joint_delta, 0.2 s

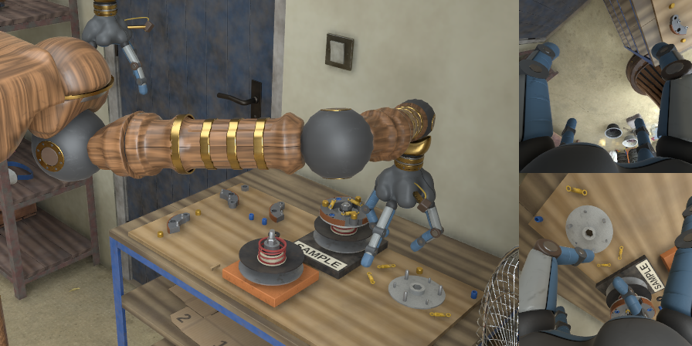R joints 81 99 -104 89 100 -76 -77, 601 -667 123, 0 1 -100, 12 99 1, 53, tips 0 -40 172, 146 0 158, 0 33 163, -146 0 157. L joints 45 101 -79 103 -77 98 -30, 665 186 312, 0 0 -100, 0 -100 0, 195, tips 0 110 179, 110 0 179, 0 -110 179, -110 0 179. Torso joints 300. Camera -689 -1043 900, 79 44 -43, 50 -87 2

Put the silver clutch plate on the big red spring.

R504482484465487517509487t500510495i499500501m500494497r501500501 L500500500499500500500500
